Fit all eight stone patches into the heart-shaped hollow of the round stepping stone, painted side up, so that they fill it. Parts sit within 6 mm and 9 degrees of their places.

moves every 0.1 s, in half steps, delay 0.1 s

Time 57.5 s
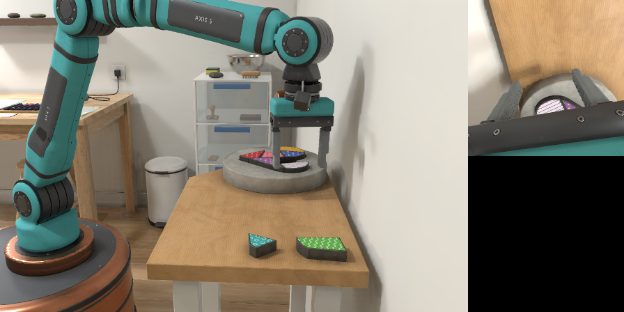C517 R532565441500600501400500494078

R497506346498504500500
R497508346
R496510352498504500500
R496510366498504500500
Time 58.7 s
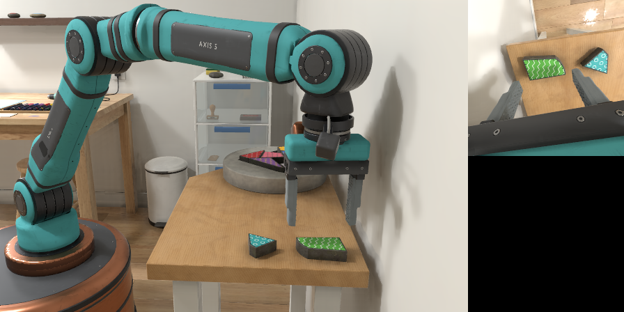C517 R532570394500600501400500498078

hold
R498512502
R500528504498500498500
R500538504
R500538504
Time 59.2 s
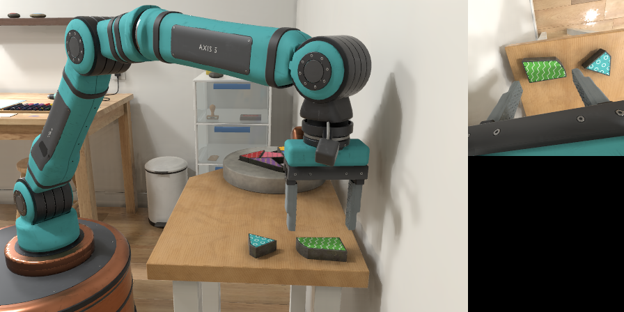C517 R533573394500600500400500498078

R498526502
R498518502
hold
R498500502500500500483
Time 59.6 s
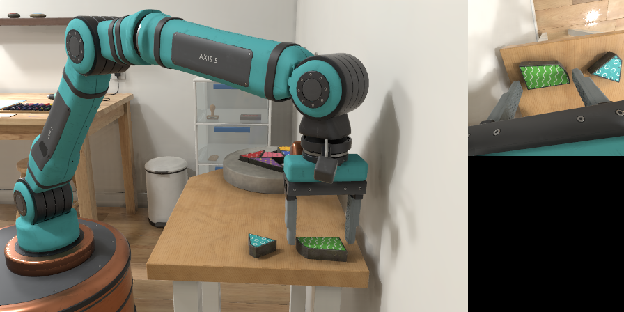C517 R533578394501600500400501498078

hold
hold
hold
R498494502
R498482502
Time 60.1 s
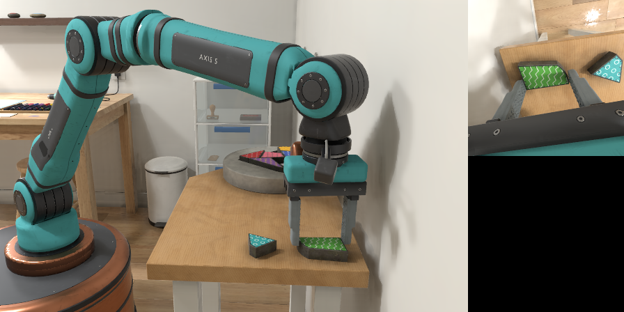C517 R533578394501600500400501498067

R494466506500504500500
R481448528500526500500
R465440555500556500500
R451444587500586500500
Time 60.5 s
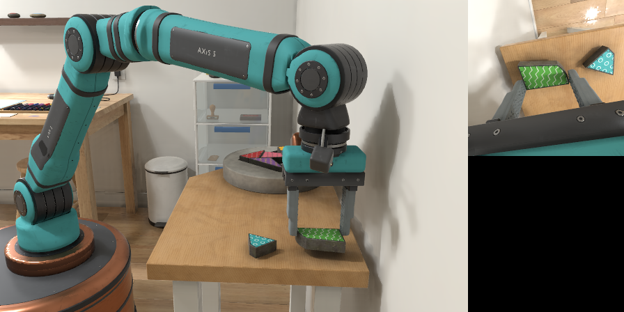C517 R532575395500600500400500501067

R446454606500604500500
R449466615500614500500
R457474617500618500500
R464478616502620499500
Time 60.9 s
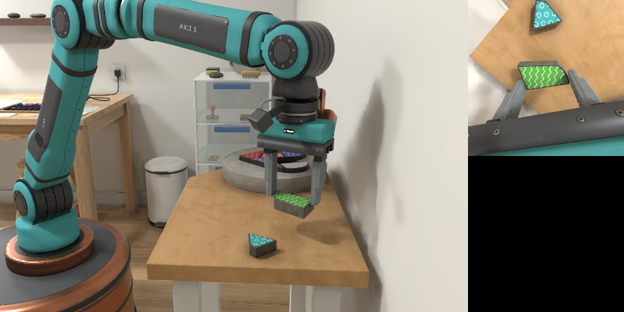C517 R523567413500600500420500559067

R472478616501620499500
R483480617501620498500
R492480614500620500500
R503484615500620500500
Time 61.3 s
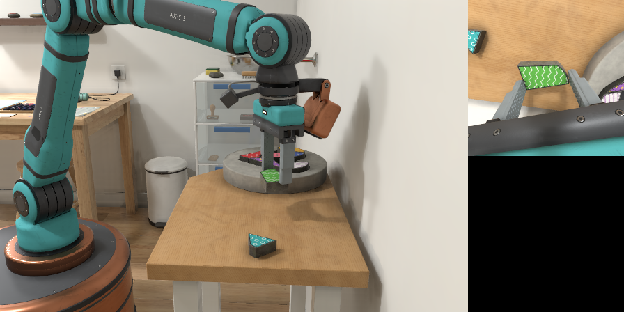C517 R519564432500600500476500597067

R507486612500620500500
R516486614500620500500
R526488613502620500500
R540490611502618499500
